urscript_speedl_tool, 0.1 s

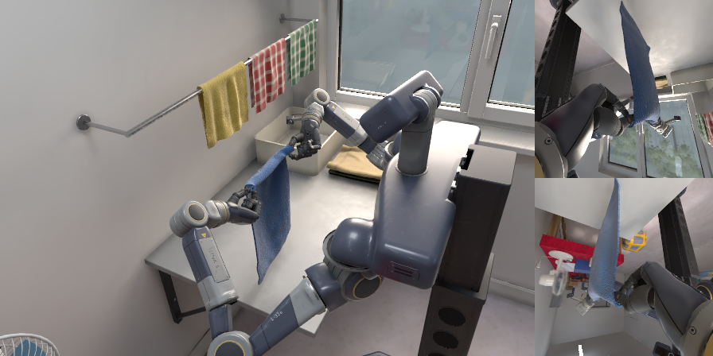R 27 664 1120, -57 -18 -80, 28 87 -40, 0, tips 24 43 123, 16 55 124, 6 45 63, -10 43 56, -22 42 51. L -87 666 925, 41 -19 89, -48 -87 4, 0, tips 22 -41 122, 16 -56 124, 6 -45 63, -10 -43 56, -22 -42 51. Base. Camera 1808, -4 56 83, 100 7 0

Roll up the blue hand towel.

speedl(in_tool([-0.005, 0.016, -0.005, -0.02, -0.15, -0.68]), a=5) # right
rq_move(255) # right
set_thumb([0.000, 0.000, 0.000]) # right
set_index([0.000, 0.000, 0.000]) # right
set_middle([0.000, 0.000, 0.000]) # right
set_ring([0.000, 0.000, 0.000]) # right
set_little([0.000, 0.000, 0.000]) # right
speedl(in_tool([0.005, -0.012, -0.002, 0.01, -0.18, 0.69]), a=5) # left
rq_move(255) # left
set_thumb([0.000, 0.000, 0.000]) # left
set_index([0.000, 0.000, 0.000]) # left
set_middle([0.000, 0.000, 0.000]) # left
set_ring([0.000, 0.000, 0.000]) # left
set_little([0.000, 0.000, 0.000]) # left
set_base([0.000, 0.000, 0.00])
